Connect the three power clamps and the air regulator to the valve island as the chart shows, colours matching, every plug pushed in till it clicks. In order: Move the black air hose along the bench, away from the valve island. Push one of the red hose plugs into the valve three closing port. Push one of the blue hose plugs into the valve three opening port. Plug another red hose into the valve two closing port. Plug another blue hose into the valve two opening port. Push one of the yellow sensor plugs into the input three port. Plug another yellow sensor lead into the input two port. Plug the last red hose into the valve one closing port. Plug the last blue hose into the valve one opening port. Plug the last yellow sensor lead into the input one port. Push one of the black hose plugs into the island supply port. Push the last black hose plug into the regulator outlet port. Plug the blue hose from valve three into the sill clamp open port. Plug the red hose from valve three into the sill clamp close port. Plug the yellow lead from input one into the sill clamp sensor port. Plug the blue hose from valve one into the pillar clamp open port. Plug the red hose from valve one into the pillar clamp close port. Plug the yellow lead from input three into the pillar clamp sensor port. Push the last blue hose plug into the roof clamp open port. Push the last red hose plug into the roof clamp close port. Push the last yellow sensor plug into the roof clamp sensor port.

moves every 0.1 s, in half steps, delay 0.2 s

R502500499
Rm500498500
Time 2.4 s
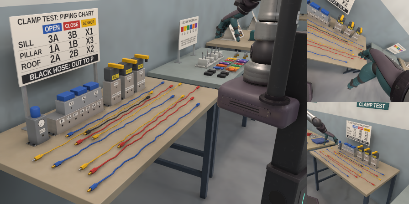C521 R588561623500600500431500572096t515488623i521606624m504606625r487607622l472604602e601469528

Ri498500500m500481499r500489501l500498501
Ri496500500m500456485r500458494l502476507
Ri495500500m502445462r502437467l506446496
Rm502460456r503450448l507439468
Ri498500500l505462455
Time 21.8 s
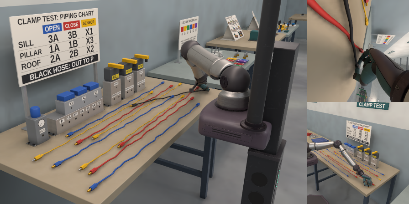C521 R588665732565567536452500588004t518533607i518560608m506545563r490543555l478542551e545577622

Rm500500506r500499503l501498504
Rm500500505r500501504l500499504
Rr500500504l501499504
Rm500500502
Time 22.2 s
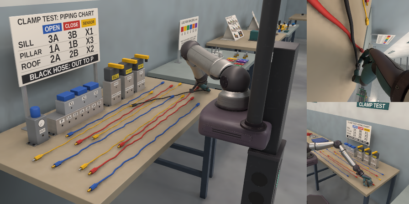C521 R588665732565567536452500588013t518527606i517566608m506544570r490541560l478540555e545577622

Rr500500502
R501492497l500500501
R501484497r500499501
R500466496r500499501
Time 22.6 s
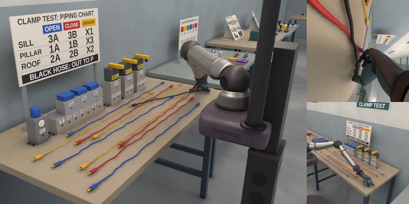C521 R588665732565567536452500588012t518528606i518566608m506544574r490541564l479539559e545577622

R495444491
R486424480
R472414463
R458410446
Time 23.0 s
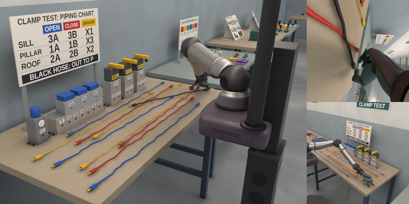C521 R588659731565567536452500588012t518528606i518566608m506544574r490540566l479539560e545573621

R444410430
R436412419
R432414412500500500500
R434418416
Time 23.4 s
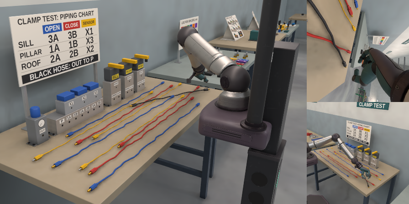C521 R580645723565567536452500588012t518528606i518566608m506544574r490540566l479539560e540559614

R438424420
R447434431
R458446441
R468458456
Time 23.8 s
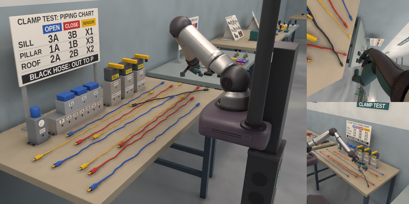C521 R569632710565567537451499587012t518528606i518566608m506544574r490540566l479539560e530547600

R478470469
R486480480
R494490490
hold
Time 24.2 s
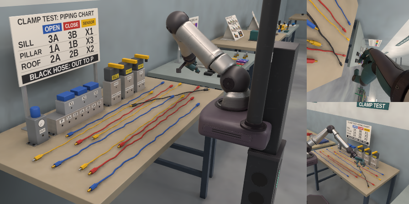C521 R564625703565567536452500588012t518528606i518566608m506544574r490540566l479539560e526541590

hold
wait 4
R495500491498500501500
R486500483497498502500
R469502465494496506500
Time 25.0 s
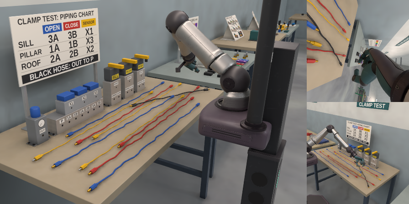C521 R563625702565567536452500588012t518528606i518566608m506544574r490540566l479539560e525540589

R454504448492494509500
R434506429487494514500
R421508414484492516500
R411508403482492517500
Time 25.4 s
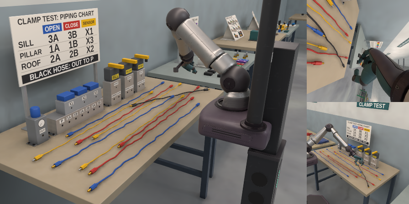C521 R559625698563569535450501587012t518528606i518566608m506544574r490540566l479539560e525537586

R408510398481490520500
R407508397481490520500
R407510397480490521500
R405510398480490521500
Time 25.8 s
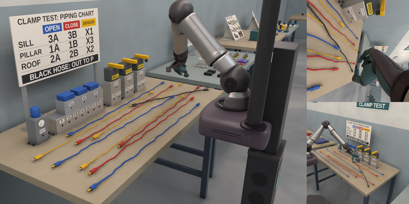C521 R543627681553579531445504584012t518528606i518566608m506544574r490540566l479539560e527528576

R408510398480490521500
R408510398481490520500
R407510397480490518500
R405510398480490518500
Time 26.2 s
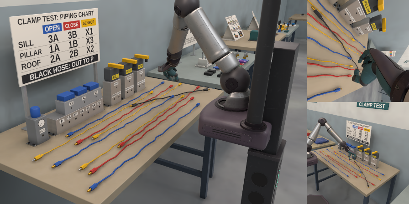C521 R527629664542588524440506580012t518528606i518566608m506544574r490540566l479539560e532521568

R408510398479490519500
R406508399480490521500
R408510398480490521500
R408510398481490520500
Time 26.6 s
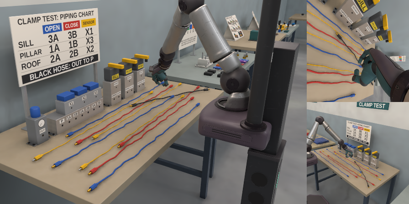C521 R511632647531593517435508575012t518528606i518566608m506544574r490540566l479539560e536517562

R408510398481490520500
R408510398481490520500
R408510398480492521500
R406510399480490521500
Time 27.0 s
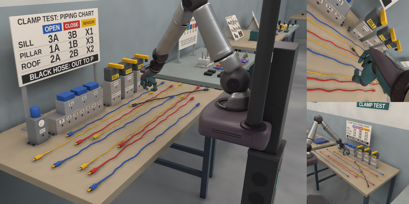C521 R495634630520598508430509571012t518528606i518566608m506544574r490540566l479539560e538514559

R406508399480490521500
R407508401481490520500
R409510400481490520500
R409510400481490520500
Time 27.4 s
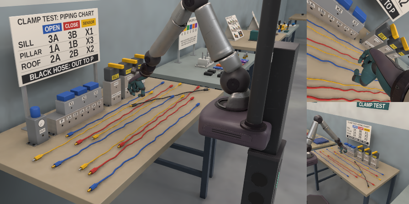C521 R479636613509600498425508566012t518528606i518566608m506544574r490540566l479539560e539514559

R408510398481490520500
R406508399480490521500
R408510398480490521500
R409510400480490521500
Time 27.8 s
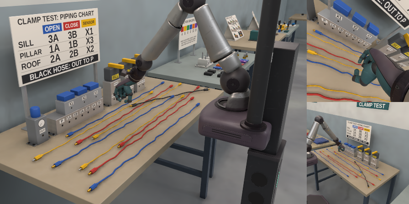C521 R463637596499599488421506561012t518528606i518566608m506544574r490540566l479539560e537516561

R409510400481490520500
R407510401481492520500
R409512400480492518500
R410520402480492518500
